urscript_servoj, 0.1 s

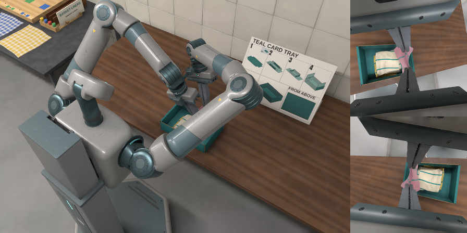R joints 129 30 -114 109 -56 101 68, 483 -216 185, -18 -35 -92, -5 94 -34, 3. L joints 138 -4 -103 110 113 -47 115, 403 -220 185, 22 -33 -92, 5 -94 35, 3. Torso joints 508. Base. Camera -333 -737 1257, 48 42 -77, 62 -78 -4
servoj([2.2530, 0.5190, -1.9852, 1.9038, -0.9854, 1.7629, 1.1858]) # right
rq_move(250) # right
servoj([2.4075, -0.0690, -1.7985, 1.9265, 1.9804, -0.8263, 1.9999]) # left
rq_move(249) # left
set_torso([0.508])
set_base([0.000, 0.000, 0.0000])

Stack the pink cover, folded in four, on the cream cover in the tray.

servoj([2.2401, 0.4769, -2.0133, 1.9167, -1.0188, 1.7729, 1.2272]) # right
rq_move(255) # right
servoj([2.4034, -0.0494, -1.8383, 1.9943, 1.8790, -0.7062, 2.0939]) # left
rq_move(255) # left
set_torso([0.510])
set_base([0.000, 0.000, 0.0003])
